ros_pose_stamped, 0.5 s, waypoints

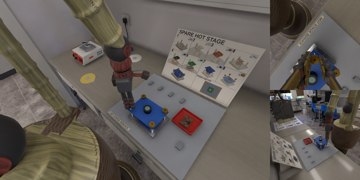R 171 340 135, 1 0 -100, -22 97 0, 22. Base. Camera 335 0 615, -25 64 -73, 96 25 -10
pose: {position: {x: 0.1707, y: 0.3397, z: 0.1350}, orientation: {x: -0.113, y: 0.994, z: 0.002, w: 0.003}}
gripper: {position: 0.0222}
base: {forward: 0.0000, left: 0.0000, turn_left: 0.000}

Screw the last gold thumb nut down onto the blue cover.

pose: {position: {x: 0.1688, y: 0.3377, z: 0.1238}, orientation: {x: -0.189, y: 0.982, z: -0.001, w: 0.001}}
gripper: {position: 0.0167}
base: {forward: 0.0001, left: -0.0001, turn_left: 0.000}
